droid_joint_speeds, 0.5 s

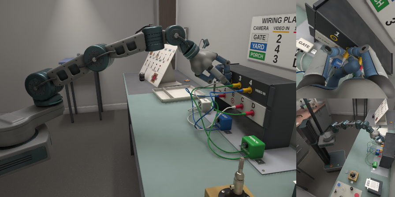R joints -24 69 59 24 -10 49 92, 751 -400 184, 60 -43 -67, -58 -81 0, 26, tips 0 -21 158, 21 0 157, 0 24 160, 24 0 98. Torso joints 531. Base. Camera 63 -824 393, 57 75 -34, 79 -61 -3

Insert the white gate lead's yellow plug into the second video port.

[-0.29, 0.49, 0.04, 0.09, -0.40, -0.32, -0.01, 0.86, 0.000, 0.000, 0.000, 0.000, 0.000, 0.002, 0.000, -0.002, -0.002, 0.000, 0.000, 0.000, 0.000, 0.000, 0.000, 0.000]
